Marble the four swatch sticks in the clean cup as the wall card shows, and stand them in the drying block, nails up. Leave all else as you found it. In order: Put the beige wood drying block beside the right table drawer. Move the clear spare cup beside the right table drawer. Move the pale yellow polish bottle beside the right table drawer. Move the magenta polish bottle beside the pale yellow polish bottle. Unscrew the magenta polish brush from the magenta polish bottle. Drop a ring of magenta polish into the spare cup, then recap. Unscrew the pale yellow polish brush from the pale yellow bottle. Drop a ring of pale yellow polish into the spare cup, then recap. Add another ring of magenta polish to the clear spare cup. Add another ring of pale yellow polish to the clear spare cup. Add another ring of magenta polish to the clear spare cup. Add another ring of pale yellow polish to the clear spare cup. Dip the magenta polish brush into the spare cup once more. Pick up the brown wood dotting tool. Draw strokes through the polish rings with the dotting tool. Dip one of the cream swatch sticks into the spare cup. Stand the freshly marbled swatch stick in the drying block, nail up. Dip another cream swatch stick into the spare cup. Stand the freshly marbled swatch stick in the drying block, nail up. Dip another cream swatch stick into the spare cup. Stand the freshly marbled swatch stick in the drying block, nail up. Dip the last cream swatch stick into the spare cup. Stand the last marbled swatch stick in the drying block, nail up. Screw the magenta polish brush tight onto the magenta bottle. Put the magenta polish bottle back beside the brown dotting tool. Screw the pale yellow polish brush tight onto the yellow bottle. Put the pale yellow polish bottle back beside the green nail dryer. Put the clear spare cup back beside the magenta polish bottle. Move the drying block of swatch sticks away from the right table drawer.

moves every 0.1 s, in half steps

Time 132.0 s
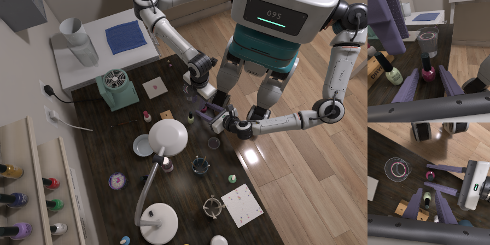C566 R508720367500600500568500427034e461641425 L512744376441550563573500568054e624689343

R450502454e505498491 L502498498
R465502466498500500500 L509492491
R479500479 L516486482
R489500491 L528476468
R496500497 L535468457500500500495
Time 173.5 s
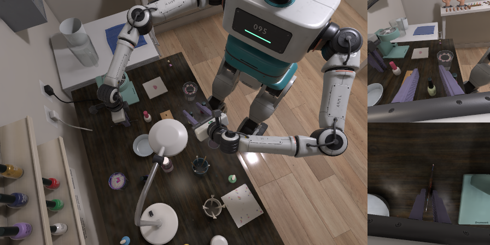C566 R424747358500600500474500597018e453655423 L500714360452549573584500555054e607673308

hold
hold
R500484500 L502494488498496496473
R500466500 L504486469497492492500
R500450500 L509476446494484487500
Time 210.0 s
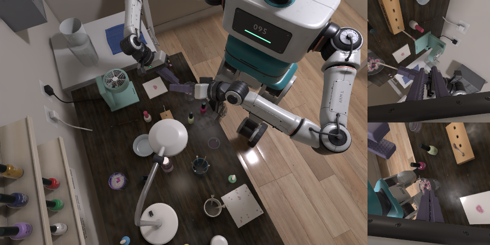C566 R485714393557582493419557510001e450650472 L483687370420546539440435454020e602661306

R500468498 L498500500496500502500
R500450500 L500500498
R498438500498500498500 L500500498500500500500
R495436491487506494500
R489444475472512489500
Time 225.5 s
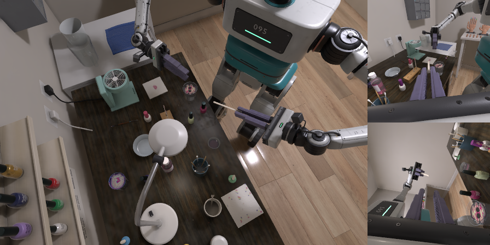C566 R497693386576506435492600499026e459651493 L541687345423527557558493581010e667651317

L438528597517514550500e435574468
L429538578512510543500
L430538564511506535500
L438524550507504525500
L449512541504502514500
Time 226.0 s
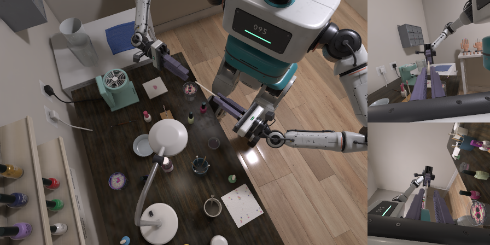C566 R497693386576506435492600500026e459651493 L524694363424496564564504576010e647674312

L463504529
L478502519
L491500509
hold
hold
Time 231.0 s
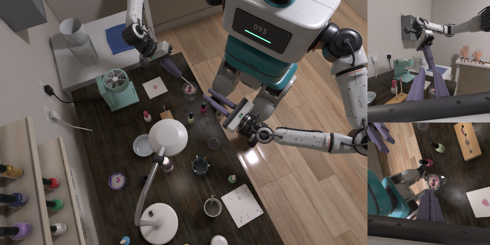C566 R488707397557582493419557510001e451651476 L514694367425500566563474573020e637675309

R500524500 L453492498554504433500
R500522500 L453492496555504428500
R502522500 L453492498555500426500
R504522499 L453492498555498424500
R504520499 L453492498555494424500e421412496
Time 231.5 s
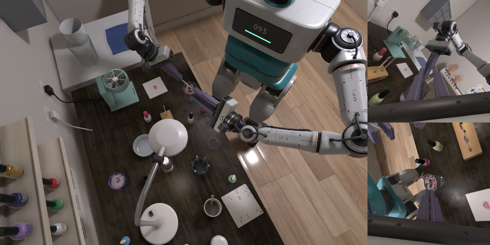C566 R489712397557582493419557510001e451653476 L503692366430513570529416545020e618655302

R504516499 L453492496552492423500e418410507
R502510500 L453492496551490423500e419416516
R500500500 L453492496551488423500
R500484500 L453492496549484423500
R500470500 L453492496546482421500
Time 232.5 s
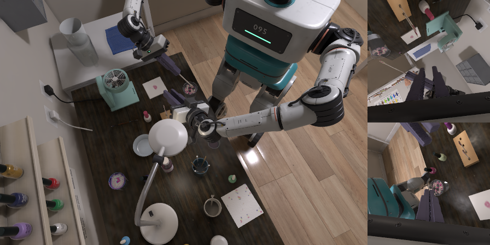C566 R487698394560578482423562513001e453650481 L478688364446538575417460461020e581627316

R458490441455556465500 L486496498515490472500
R447500436451564462500 L492498499506496487500
R444500439451564462500 L498498500501498496500
R444502445455558467500
R450502456462550475500
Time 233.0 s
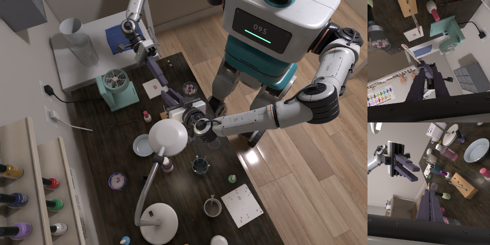C566 R473697377551534421459590512001e461648496 L476687364448540575415474455020e579627318

R462504471473536481500
R476504483484522488500
R489500489491512495500
R498500496
hold
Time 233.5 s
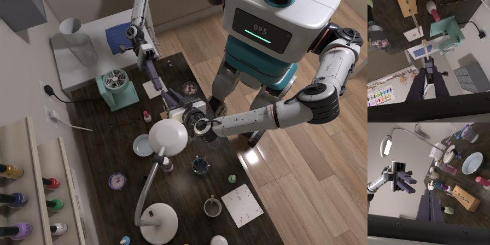C566 R469697373540521411467594507001e461649497 L476687364448540575415474455020e579627317

hold
L496510501
L492522501
L488532504
L486538504500502500500e488546498
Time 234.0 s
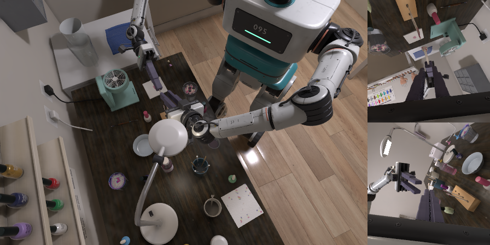C566 R468697373540521411467594507001e461649497 L474692365448540575415474455020e577630318

L486540504e486546500
L488536502
L490526503
L494518501
L498510500
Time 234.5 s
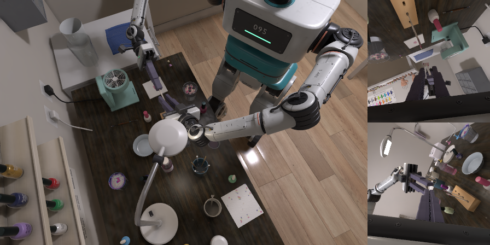C566 R468697373540521411467594507001e461649497 L472700365449540576414474456020e574639318

hold
hold
L500500500500500500480
hold
hold
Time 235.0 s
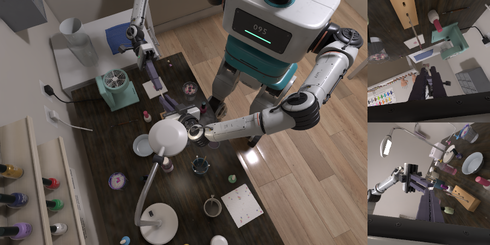C566 R469697373541521411467594507001e461649497 L472700365448540576414474456005e574639318

hold
hold
hold
hold
hold
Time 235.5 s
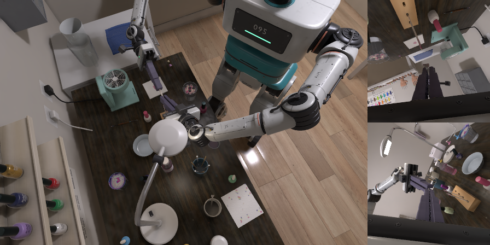C566 R469697373540521411467594507001e461649497 L472700365448540576415474455005e574639318

R500500500500500500517
hold
hold
hold
hold
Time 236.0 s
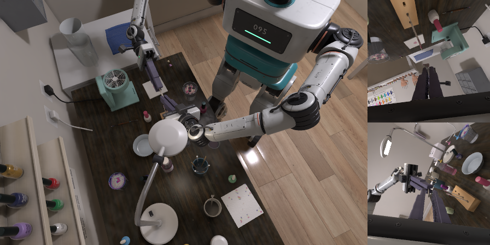C566 R468697373540521411467594507018e462649497 L472700365449540576414474456005e574639318

hold
Le501510496
Le511524489
Le518536484
Le520542483
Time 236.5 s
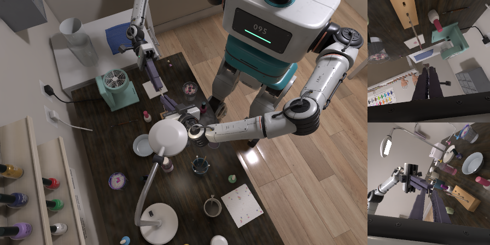C566 R469697373540521411467594507018e461648497 L472700365449540576414474456005e576644317

Re500502498 Le517546488
Le515548490
Re500500500 Le513546494
Le512546496
Le510546501
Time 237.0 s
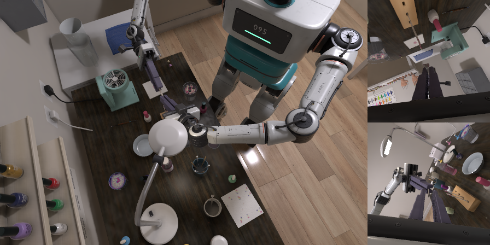C566 R469697373540521411467594507018e462649497 L472700365449540576414474456005e580656314

L500502500e508550503
Le507550507
Le506554511
Le504550514
Le500552518
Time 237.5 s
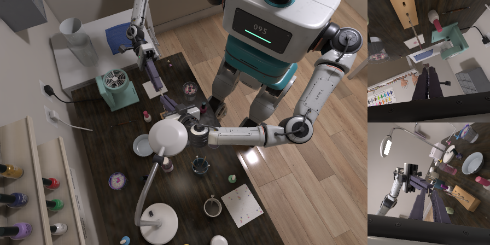C566 R469697373540521411467594507018e461648497 L472700365449540576414474456005e582669316

Le499550520
L501502496e500540518
L508504483e505522507
L510506468497500504500
L505502457492500513500
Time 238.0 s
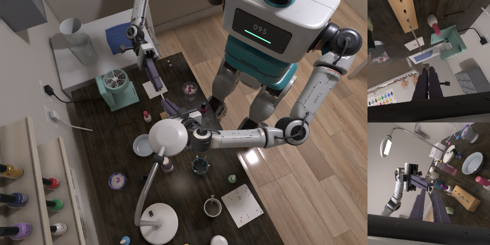C566 R469697373540521411467594507018e461649497 L473701361448540575415472456005e583678319

L486490468482500529500
L449468497464500549500
L422450524450498565500
L416440533440496568500
L423442526436494565500
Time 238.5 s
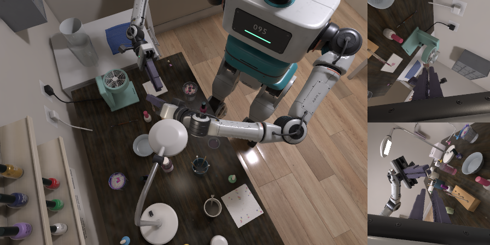C566 R469697373540521411467594507018e461649497 L457690362427536558444420480005e581678320

L434446517433492561500
L445454511431490555500
L460466505431490543500e491468493
L474474499434488533500e490480499
L488490481430486523500
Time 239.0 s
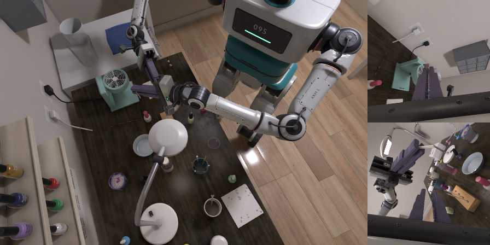C566 R469697373540521411467594507018e461649497 L446680364409531529480408535005e578671320

L497504458425482516500
L510522434420480502500
L527538414418476488500e503478490
L548558407422478474500e503450479
L568576419430482457500e500440482
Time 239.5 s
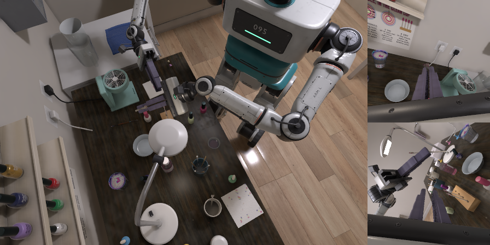C566 R469697373540521411467594507018e461649497 L454691344412545485464457583005e578667318

L579588459445498447500e493444491
L584594511464516440500e493454495
L580592540482524442500e488464502
L569582550491526449500
L550572540495520462500
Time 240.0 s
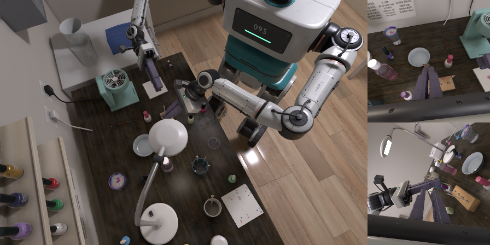C566 R469697373540521411467594507018e461648497 L474714349439577481469498595005e576656317

L525566521497510480500
L507552507
L500536502
L500520502
hold
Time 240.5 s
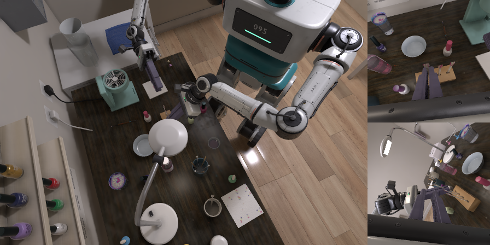C566 R469697373540521411467594507018e461648497 L476724350443580482471500596005e575661319

hold
hold
L500500498
L500504498
L500506500
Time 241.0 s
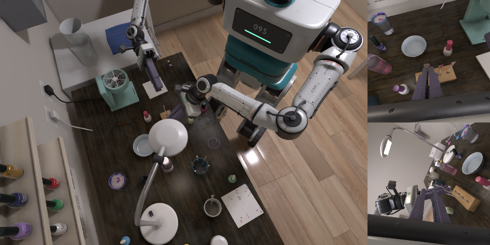C566 R469697373540521411467594507018e461648497 L476725350442580482471500596005e575661318

L500508500
L500510500
L500512500
L500510500
L500510500
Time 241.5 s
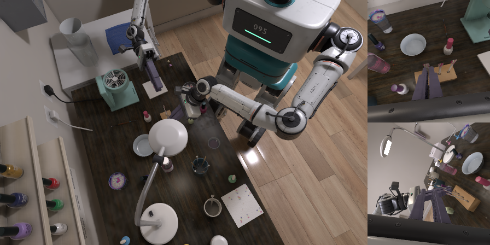C566 R469697373540521411467594507018e461648497 L476728350442580482471500596005e575662319

hold
L498502500
hold
hold
hold
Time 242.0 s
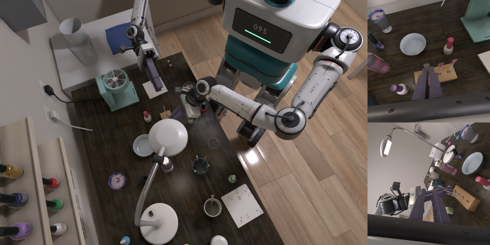C566 R469697373540521411467594507018e461648497 L476728350443580482471500596005e575663319

hold
L500500500
hold
hold
hold
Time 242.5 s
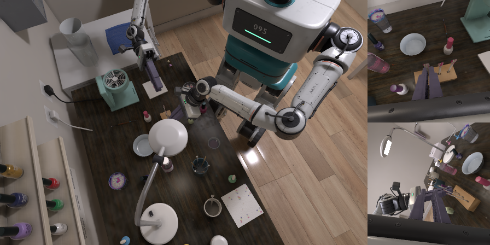C566 R469697373540521411467594507018e461648497 L476728350442580482471500596005e575663319

hold
hold
hold
hold
hold
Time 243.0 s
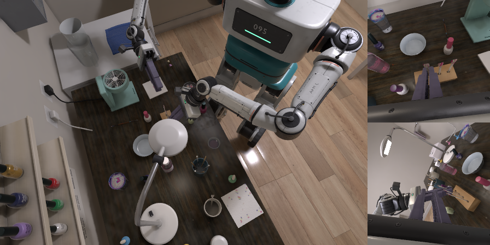C566 R469697373540521411467594507018e461648497 L476728350442580482471500596005e575663319

hold
L500508500
L500514500
L500516502
L500514502502500500510
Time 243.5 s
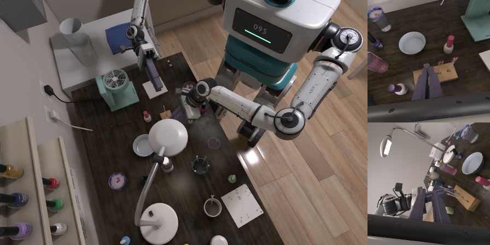C566 R469697373540521411467594507018e461648497 L476731350442580482471500596005e575664319

L500508500
hold
hold
L502498500
L512490502
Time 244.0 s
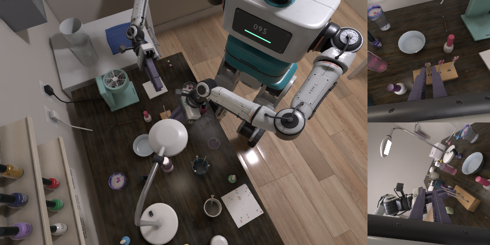C566 R469697373540521411467594507018e461648497 L476731350442580483471499596015e575665319

L527480507
L544466512e520476479
L558454509500496500513
L567446485504490498500
L569440457509486495500
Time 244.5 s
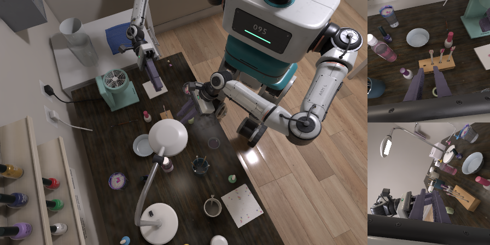C566 R469697373540521411467594507018e461649497 L490720350444581482466498594028e583659313

L570436432511480493500
L570432418513476490500
L573430412513474490500e582454467
L573432410515470490500e579454474
Re500502498 L572440404517460488500e568460483
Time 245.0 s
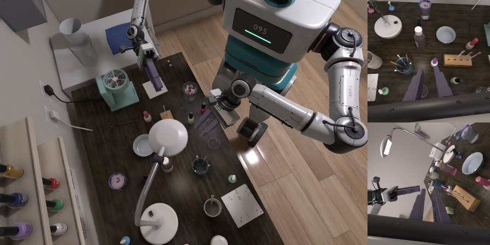C566 R469697373540521411467594507018e461648497 L508703330453586480447491584028e604648304

L569452396518448486500e549468492
L560472389522430483500e526474497
L552492384521418479500
L533508379520416479500
L512518377516420480500
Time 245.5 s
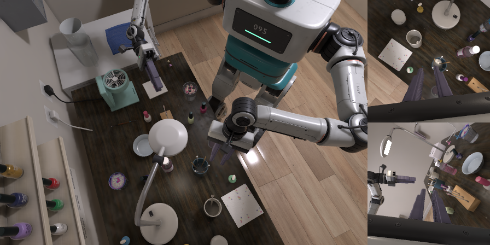C566 R469697373540521411467594507018e461648497 L522697299482596477406490533028e608642303

L493528384508434485500
L477534398502450488500
L478542422499468492500
L485546445498482496500
L492542469496492499500
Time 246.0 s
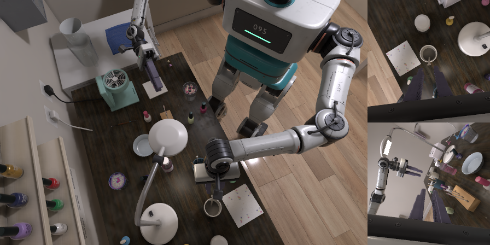C566 R469697373540521411467594507018e461648497 L519708275503598479401500490028e591645308

L494530487
L498516496
hold
hold
hold
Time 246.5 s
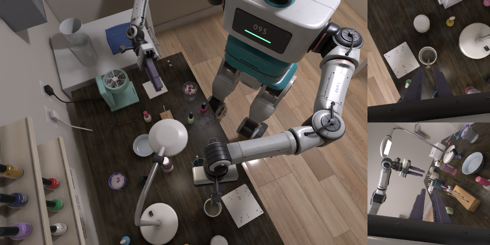C566 R469697373540521411467594507018e461648497 L519711274502597478401500490028e590647309

R506490499504500487508 L501514496
R514476496510500470500 L501526494
R525462493518498451500 L501534492
R535454491522498437500 L499536492
R541460493529496426500 L501532494
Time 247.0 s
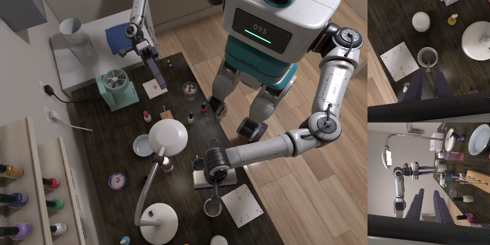C566 R475689372549516414507597522026e461649496 L519719272503597478401500490028e589650309

R543472492532494421500 L501524496
R543486490536492421500
R545496490536492423500 L500504498500500500481
R545508490539492424500
R543520490539490426500
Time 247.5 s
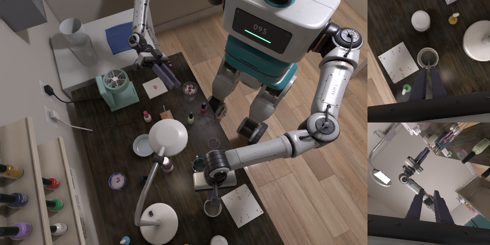C566 R487687369562503422563557553026e457653490 L519721271502597478401500490011e589652309

R537534491534490439500e480522458
R531540494526490452500e482520458 L500500500500500500497
R522532495518492469500e490522473
R514524498514496480500e496518482 L500498500
R508512499507498491500 L500484500
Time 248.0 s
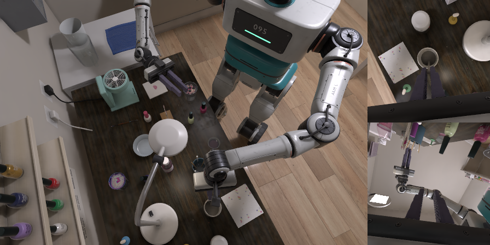C566 R493695368567496426573521565026e454659482 L519720271502597478401500490010e589652309

L500466500
L500442500
L498420500502500502500
L499406504504504503500
L497404510511512511500
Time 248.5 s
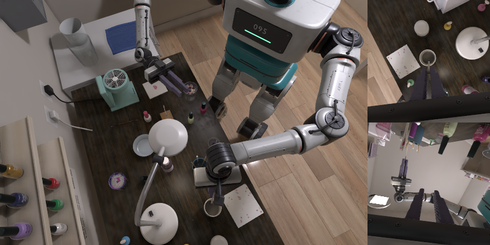C566 R494695368567496426573521565026e454659481 L519703272501598479400499491010e590644309

L493416525528530527500
L492430543542548543500
L491450572545552551500
L493464598539550555500
L495478620533544556500
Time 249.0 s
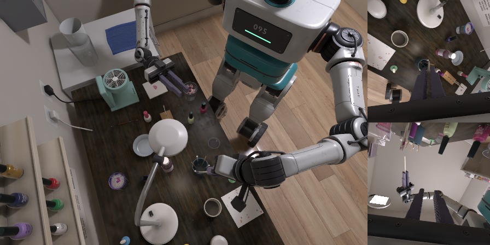C566 R494695368567496426573521565026e454659481 L517686287463591518412459523010e608646303

L501486633530538557500
L502488641528536557500
L504490643528536557500
L504496641528538559500
L505508630529536565500
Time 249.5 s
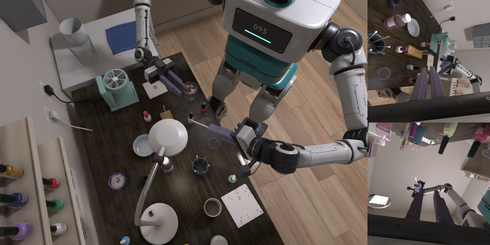C566 R494695368567496426573521565026e454659481 L517683327434549558463413531010e630668305

L505534600527530571500
L503556568525524571500
L490554550519516554500
L477538543512508533500
L476518535504504516500
